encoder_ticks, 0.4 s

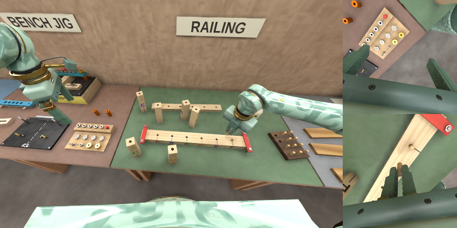R joints 72 60 -85 114 -137 97 77, 402 -282 933, 0 0 -100, -78 -63 0, 10. L joints 78 69 -61 114 140 -133 26, 406 352 1105, -1 0 -100, -92 -40 1, 110. Torso joints 386. Base. Head -1 52. Camera 125 -2 1416, 62 -1 -78, -2 -100 0
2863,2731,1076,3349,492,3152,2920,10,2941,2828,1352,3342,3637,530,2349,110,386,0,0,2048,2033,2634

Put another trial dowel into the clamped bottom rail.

2845,2664,1070,3348,458,3160,2982,0,2940,2828,1352,3342,3636,531,2349,110,386,0,0,2048,2033,2634
